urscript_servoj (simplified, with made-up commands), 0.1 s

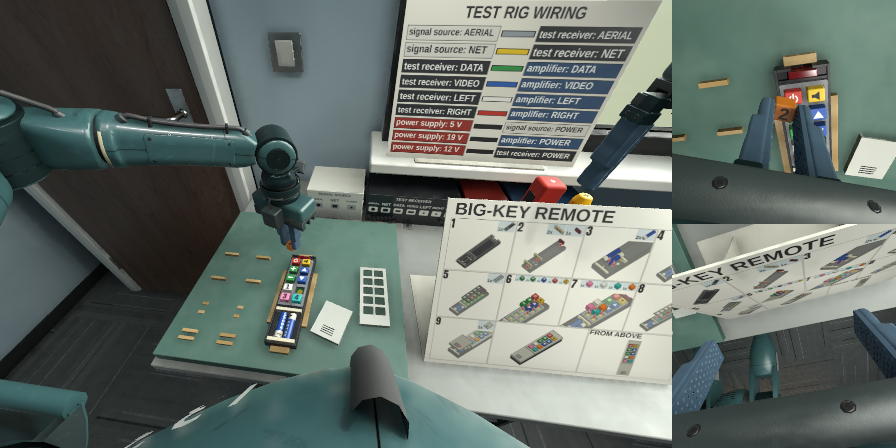R joints 125 63 -93 106 -65 113 -133, 379 -307 346, 1 1 -100, 0 -100 -1, 110. L joints 102 37 -109 102 97 -77 42, 456 149 110, 0 1 -100, -37 -93 -1, 17. Torso joints 323. Base. Camera 112 10 496, 72 9 -68, 12 -99 0
right: servoj([2.1903, 1.1029, -1.6156, 1.8439, -1.1406, 1.9638, -2.3171])
right: rq_move(0)
left: servoj([1.7817, 0.6392, -1.9047, 1.7852, 1.6903, -1.3424, 0.7285])
left: rq_move(215)
set_torso([0.323])
set_base([0.000, 0.000, 0.0000])

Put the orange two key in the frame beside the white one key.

left: servoj([1.7842, 0.6362, -1.9240, 1.9714, 1.6525, -1.3074, 1.1700])
left: rq_move(229)
set_base([0.000, 0.000, 0.0002])
